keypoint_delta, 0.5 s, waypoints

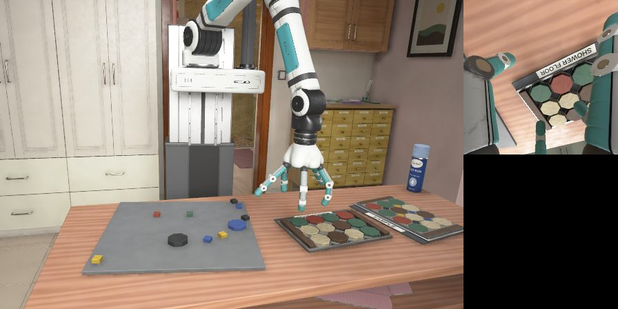R 197 338 862, 1 100 0, 48 0 -88, 117, tips 0 -69 147, 111 -36 131, 38 53 147, -38 52 147, -113 -37 129. Base. Camera 412, 1 26 97, 100 -4 0

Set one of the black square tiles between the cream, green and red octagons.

R386512485507499461491499538t500515500i501500499m487483500r513482499l500500500 B500500500
